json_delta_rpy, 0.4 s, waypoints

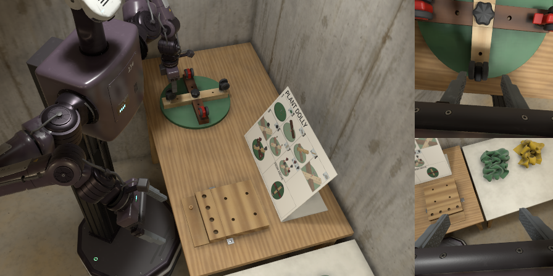R 390 -313 444, 60 24 -76, 40 -91 3, 110. L 85 400 149, 3 3 -100, 61 -79 -1, 54. Base. Camera 650 -731 1393, -21 58 -79, 93 37 3

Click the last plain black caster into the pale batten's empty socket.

{"right": {"position": {"x": 1.1, "y": 1.0, "z": 0.0}, "rotation": {"roll": 0.0, "pitch": 0.1, "yaw": 0.0}}, "left": {"position": {"x": 24.4, "y": -1.1, "z": 11.7}, "rotation": {"roll": 0.6, "pitch": -1.3, "yaw": -0.9}, "grip": 0.58}, "base": {"forward": 0.1, "left": 0.0, "turn_left": 0.0}}
